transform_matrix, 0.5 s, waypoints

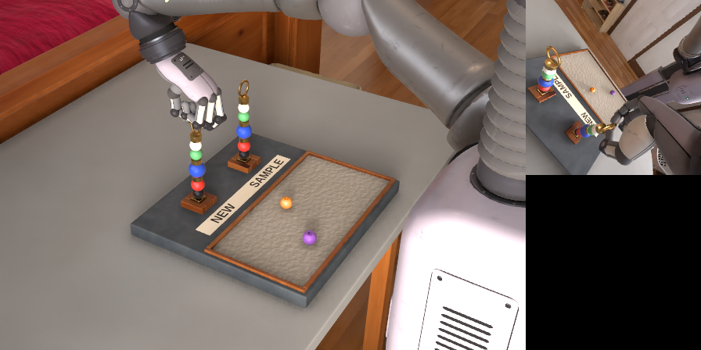R 536 -199 163, 14 2 -99, -99 -9 -14, 5, tips 13 26 90, 15 52 92, 6 36 62, -8 34 55. Base. Camera -45 527 713, 44 -70 -57, -84 -54 1
matrix: 0.089 -0.986 0.140 0.536 -0.996 -0.087 0.019 -0.199 -0.006 -0.142 -0.990 0.163; gripper: 0.005; thumb: 0.013 0.026 0.090; index: 0.015 0.052 0.092; middle: 0.006 0.036 0.062; ring: -0.008 0.034 0.055
base: 0.000 0.000 0.000

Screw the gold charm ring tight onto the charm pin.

matrix: -0.712 -0.695 0.099 0.537 -0.702 0.705 -0.096 -0.199 -0.003 -0.138 -0.990 0.163; gripper: 0.004; thumb: 0.016 0.027 0.090; index: 0.014 0.051 0.092; middle: 0.005 0.036 0.062
